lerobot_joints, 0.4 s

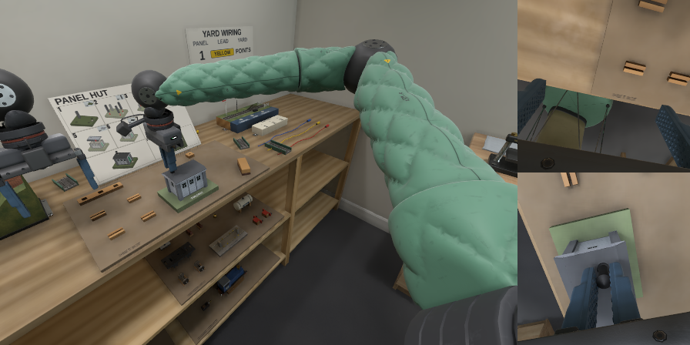R joints 108 37 -103 107 -79 83 -41, 746 -95 125, 3 1 -100, 95 32 3, 14. L joints 99 45 -88 112 -71 96 -93, 671 139 161, -17 -6 -98, 31 -95 0, 110. Torso joints 503. Camera 141 -43 481, 72 -41 -57, -49 -87 1
{"right_j1.pos": 108.0, "right_j2.pos": 37.4, "right_j3.pos": -103.1, "right_j4.pos": 106.9, "right_j5.pos": -78.6, "right_j6.pos": 82.7, "right_j7.pos": -41.1, "right_grip.pos": 12, "left_j1.pos": 99.2, "left_j2.pos": 44.7, "left_j3.pos": -87.9, "left_j4.pos": 112.3, "left_j5.pos": -71.0, "left_j6.pos": 95.8, "left_j7.pos": -92.6, "left_grip.pos": 100, "t1.pos": 503.4}

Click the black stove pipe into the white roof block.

{"right_j1.pos": 107.8, "right_j2.pos": 37.4, "right_j3.pos": -103.2, "right_j4.pos": 106.8, "right_j5.pos": -78.8, "right_j6.pos": 82.7, "right_j7.pos": -41.2, "right_grip.pos": 0, "left_j1.pos": 99.2, "left_j2.pos": 44.7, "left_j3.pos": -87.9, "left_j4.pos": 112.3, "left_j5.pos": -71.1, "left_j6.pos": 95.7, "left_j7.pos": -92.6, "left_grip.pos": 100, "t1.pos": 503.6}
